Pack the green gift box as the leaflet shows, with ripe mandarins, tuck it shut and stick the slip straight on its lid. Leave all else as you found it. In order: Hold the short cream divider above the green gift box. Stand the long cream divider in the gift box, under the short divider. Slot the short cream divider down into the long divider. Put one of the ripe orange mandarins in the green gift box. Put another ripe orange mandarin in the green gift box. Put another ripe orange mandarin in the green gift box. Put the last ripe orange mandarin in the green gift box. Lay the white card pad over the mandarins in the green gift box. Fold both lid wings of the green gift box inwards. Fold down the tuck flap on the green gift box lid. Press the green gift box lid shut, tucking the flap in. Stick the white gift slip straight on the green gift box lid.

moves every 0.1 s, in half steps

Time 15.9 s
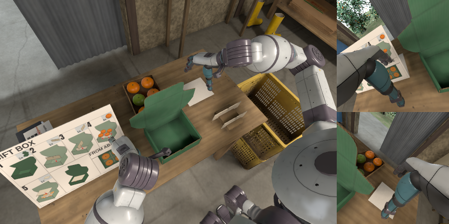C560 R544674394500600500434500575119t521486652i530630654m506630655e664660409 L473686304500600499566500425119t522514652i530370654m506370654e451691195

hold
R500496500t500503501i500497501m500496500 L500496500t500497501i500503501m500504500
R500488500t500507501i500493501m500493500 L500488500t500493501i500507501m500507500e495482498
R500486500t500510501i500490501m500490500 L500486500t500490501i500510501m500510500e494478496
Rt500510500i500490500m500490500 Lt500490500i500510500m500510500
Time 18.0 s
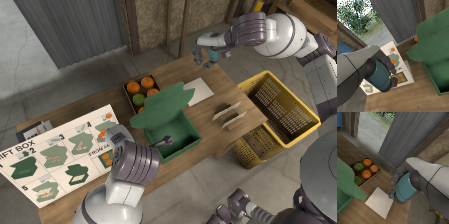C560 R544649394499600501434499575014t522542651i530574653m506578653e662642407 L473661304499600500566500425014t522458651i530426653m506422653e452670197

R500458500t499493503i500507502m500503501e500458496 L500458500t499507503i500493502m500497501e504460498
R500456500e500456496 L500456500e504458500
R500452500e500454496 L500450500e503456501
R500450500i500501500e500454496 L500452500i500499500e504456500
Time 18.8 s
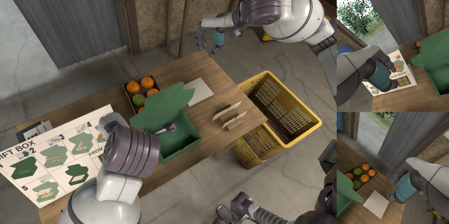C560 R544630394499600501434499575026t521535654i530581655m506581654e663623405 L473642304499600500566500425026t521466654i530419655m506419654e454652197

R500452500e504448491 L502450499e508450494
R500450500503500501500e504446491 L502450499501500502500e508448494
R500450500e506448490 L500452500e509450491
R502450499e505446488 L500450500e510448493
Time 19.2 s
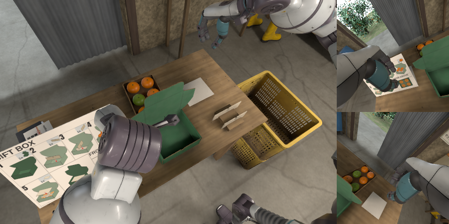C560 R544620394499600502434498575026t521535654i530581655m506581654e664613403 L473632304499600500566501425026t521466654i530419655m506419654e455642196

R500450500e507444487 L500450500e512448492
R500454500e509444487 L500454500e512448489
R500458500e508446485 L500458500e514452488
R500462500e510448484 L500462500e516454487
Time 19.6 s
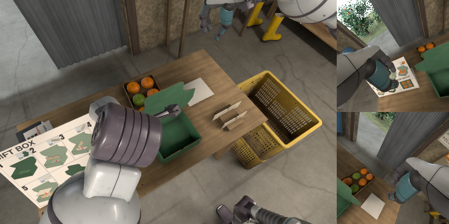C560 R544610394499600502434498575026t521535654i530581655m506581654e665602401 L473622304499600500566501425026t521466654i530419655m506419654e458632195

R500472500497500499500e511452481 L500470500e520458486
R498486501e511464483 L498484501499500498500e520470486
R499498503 Le514486493
R499506503 L499506503499500498500
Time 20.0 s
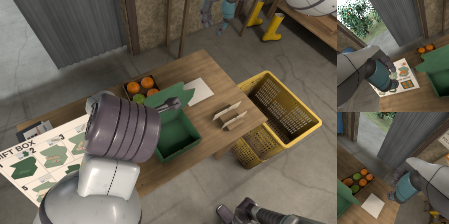C560 R544606394500600500434499575026t521535654i530581655m506581654e667594397 L473618304499600500566500425026t521466654i530419655m506419654e461625192

R499506503500500500500
hold
hold
hold
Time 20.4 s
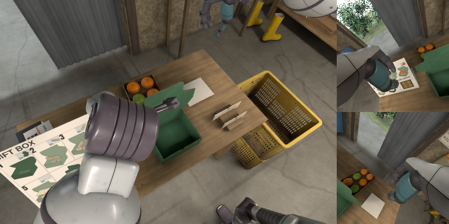C560 R544608394500600500434500575026t521535654i530581655m506581654e667595397 L473619304500600499566499425026t521466654i530419655m506419654e461626192

L501496497
R499496498
R496500497496500502500
R493506490493502504500
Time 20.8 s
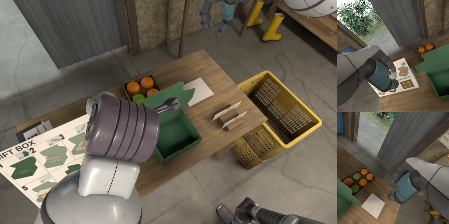C560 R544608394499600500434500575026t521535654i530581655m506581654e667595397 L473619304500600499566500425026t521466654i530419655m506419654e461626192

R489510483488502508500
R487514475483504511500
R484518468476504515500e511518499
R483520462472506516500e514518497
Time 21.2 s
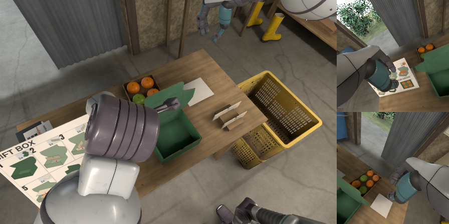C560 R541611389492599489436504577026t521535654i530581655m506581654e668598397 L473619304500600499566500425026t521466654i530419655m506419654e461626192

R479522455467506519500e516522496
R475520447462508522500e518526495
R474520441454510524500e520532494
R476516436447514525500e521534494
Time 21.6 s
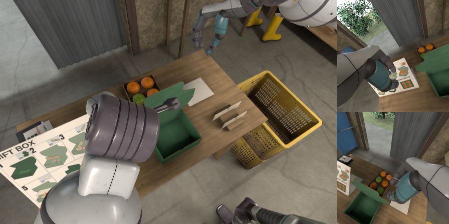C560 R535615378478591465439515578026t521535654i530581655m506581654e671603396 L473619304500600499566500425026t521466654i530419655m506419654e461626192

R477510433440516524500e525536492
R478506430435518522500e527538491
R481496431429522523500e530538489
R483490432421524520500e534542487
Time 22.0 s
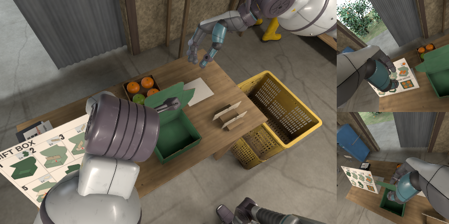C560 R530615363459564435444539573026t521535654i530581655m506581654e676610395 L473619304500600499566500425026t521466654i530419655m506419654e461626192

R488484437413526518500e535544484
R490474445407528516500e537542484
R493470456403530512500e539542480
R497468468396530508500e541544479
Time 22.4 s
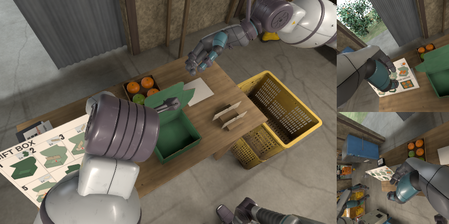C560 R527609351441513421451572548026t521535654i530581655m506581654e682618392 L473619304500600499566500425026t521466654i530419655m506419654e461626192

R503462483391530506500e544542475
R507472501386530502500e545542475
R509476518383530499500e546540472
R513484534382530497500
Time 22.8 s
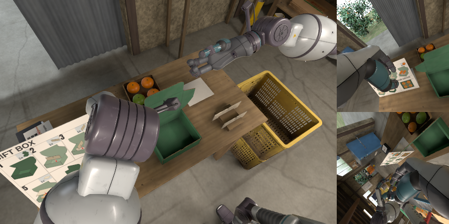C560 R527600351426458447454589494026t521535654i530581655m506581654e691626387 L473619304500600499566500425026t521466654i530419655m506419654e461626192

R516496548379530497500
R520514557377530493500
R524530569375528492500
R530544572377528493500
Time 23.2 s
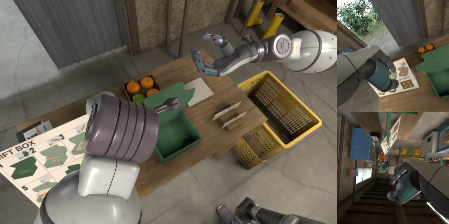C560 R531600364419443509451561438026t521535654i530581655m506581654e701631381 L473619304500600499566500425026t521466654i530419655m506419654e461626192

R534564575377530493500
R541578571380532494500e544522468
R546594564381532496500e544518468
R551606557384534497500e543514469
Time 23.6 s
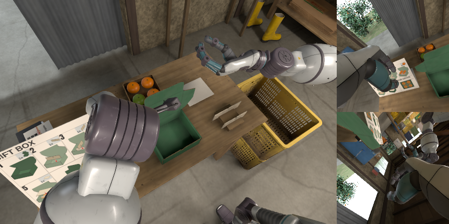C560 R539617381424479562437501423026t521535654i530581655m506581654e710635375 L473619304500600499566500425026t521466654i530419655m506419654e461626192

R558610547389538498500e541510470
R564620537394540498500e539506471
R571624524400542497500e540502473
R574622514404544497500e536500475
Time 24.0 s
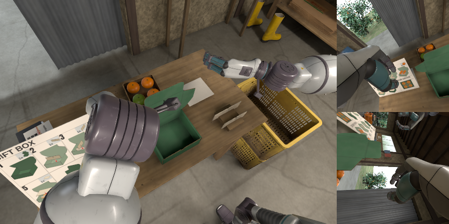C560 R552642390443533575420455460026t521535654i530581655m506581654e718636369 L473619304500600500566500425026t521466654i530419655m506419654e461626192

R578622503411546496500e533498476
R580614493418546497500e531496477
R580610486426546495500e528494481
R580602477432546494500e524496481
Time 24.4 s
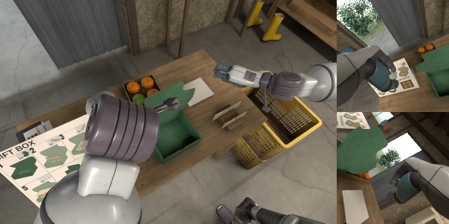C560 R568668388465575557416449515026t521535654i530581655m506581654e725635365 L473619304500600499566500425026t521466654i530419655m506419654e461626192

R580592472440546492500e523494484
R578582469446544492500e520492486
R573572467453542491500
R569562467457540491500
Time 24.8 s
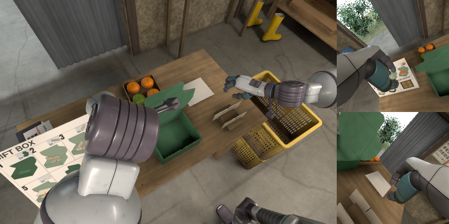C560 R585685381482593531425467557026t521535654i530581655m506581654e730633361 L473619304500600499566500425026t521466654i530419655m506419654e461626192

R564554467464536491500
R556544469470532490500
R549536473477528489500
R542530476480522492500
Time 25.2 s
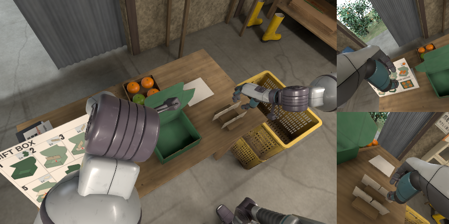C560 R597695374493599512440486578026t521535654i530581655m506581654e732632359 L473619304500600499566500425026t521466654i530419655m506419654e461626192

R533522481486518494500
R524516485488514495500
R515510490493508495500
R507504496496504497500
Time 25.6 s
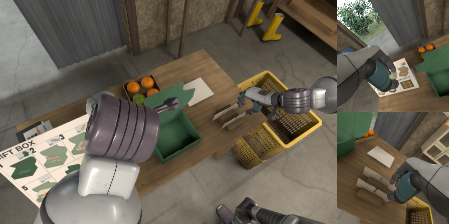C560 R603699371497600504447495585026t521535654i530581655m506581654e733632359 L473619304500600499566500425026t521466654i530419655m506419654e461626192

hold
R500500500
hold
hold
R493514495
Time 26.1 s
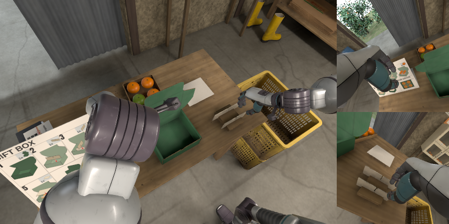C560 R603699371497600504448495585026t521535654i530581655m506581654e733632359 L473619304500600499566500425026t521466654i530419655m506419654e461626192

R487528491500502500500
R486540489
R489540492500502500500
R494540496
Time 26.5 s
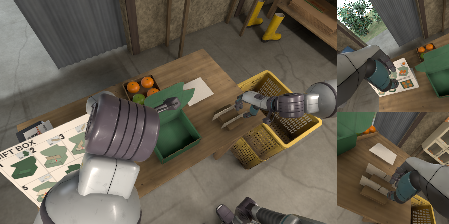C560 R601706369498600504449496586026t521535654i530581655m506581654e731640356 L473619304500600499566500425026t521466654i530419655m506419654e461626192

R497540499
R500538500
R500532500
R500520500
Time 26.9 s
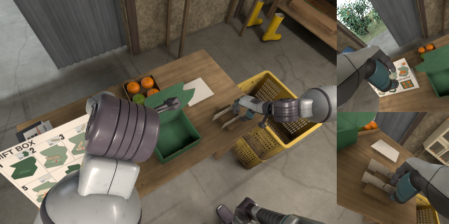C560 R600714369498600504449496586026t521535654i530581655m506581654e730645354 L473619304500600499566500425026t521466654i530419655m506419654e461626192

hold
hold
Rt500504499i500498500m500499500
Rt500507499i500495500m500495500
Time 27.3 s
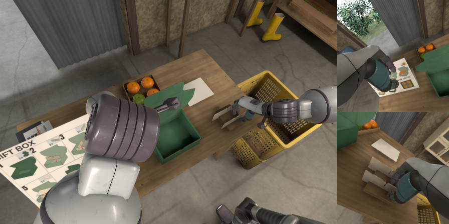C560 R600714369498600504449496586025t521536654i530581655m506581654e730645353 L473619304500600499566500425026t521466654i530419655m506419654e461626192

Rt500506500
Rt500504500i500495500m500495500
Rt500503500i500495500m500495500
Rt500504500i500495500m500495500
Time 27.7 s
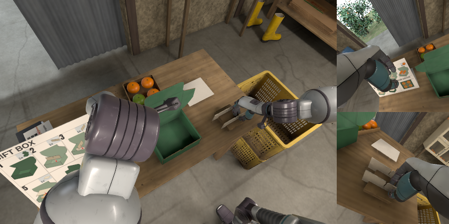C560 R600714369498600504449496586012t521542653i530574655m506574654e730645353 L473619304500600499566500425026t521466654i530419655m506419654e461626192

Rt500504500i500495500m500495500
Rt500504500i500495500m500495500
Rt500499500i500494500m500495500
Ri500495500m500495500
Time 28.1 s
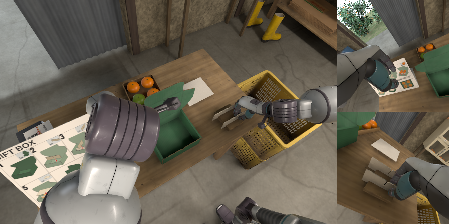C560 R600714369498600504449496586003t521544654i530568655m506568655e731645353 L473619304500600499566500425026t521466654i530419655m506419654e461626192

Rt500504499i500498499m500500499
Rt501513496i500495497m500498498
R500496500t502520494i500490496m500496498 L501502502499500498500
R498476501t502522493i499488495m500495498e498486510 L506506504501504493500
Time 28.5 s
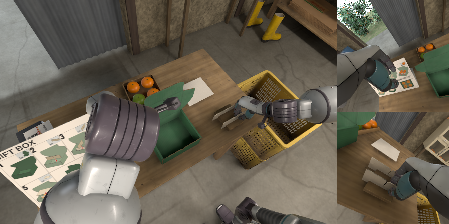C560 R600714369498600504449496586000t522547653i530565654m506566653e731645353 L473619304500600499566499425026t521466654i530419655m506419654e461626192

R499456503501500502500i499487495m500495498e501474515 L513514509504508487500
R501452502502500508500i499487494m501494497e514462511 L520522512509512478500
R502464499501500515500e525454505 L524530517512514471500
R502474499500502527500 L527528518513516469500
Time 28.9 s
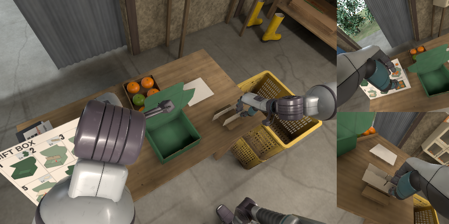C560 R600706369492600505449492586000t521548653i529565654m506566654e733638355 L477623307514599504560495420026t521466654i530419655m506419654e463631190

R500482500500502536500 L527530518512518467500
R496488497500502540500 L527532518514518466500
R490486494500502540500 L527532518514518466500
R484484490500502540500 L527532518514518466500
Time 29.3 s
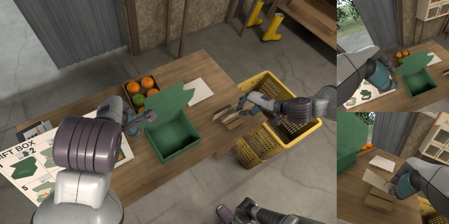C560 R598702369468595505454480587000t521548653i529565654m506566654e740628353 L484629311536593509547490413026t521466654i530419655m506419654e467639187

R478484489500502540500 L525530519512518467500
R473484487499504541500 L525530519512518467500
R467482483499504541500 L524530517512516467500
R460480480499504541500e509574439 L526530516514518466500
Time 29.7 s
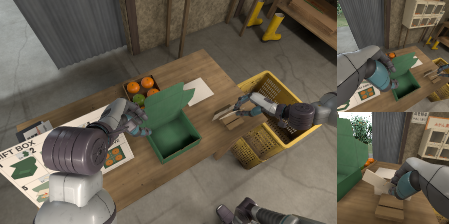C560 R592698366443582505463469588000t521548653i529565654m506566654e744632347 L490634314558581511533488406026t521466654i530419655m506419654e472648187

R456478475499506541500e504592428 L526530516514518466500
R448476473496506540500e495608415 L526530516512518467500
R442474469496506540500e482622404 L526530516512518467500
R435470466496506540500e469628395 L528524515512518467500
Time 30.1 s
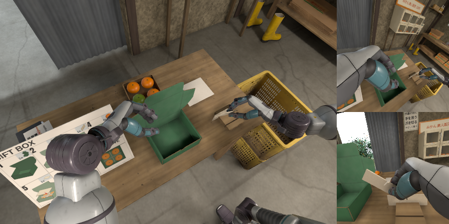C560 R581692361423564506476462589000t521548653i529565654m506566654e743652331 L496639317576565509519491402026t521466654i530419655m506419654e478659190

R433474460493508539500e454632389 L527530513512518467500
R426470457491508540500e437630386 L527526513512518467500
R422468452491508540500e424626382 L526528511512518467500
R418466450491508540500e410620377 L526526511512520467500
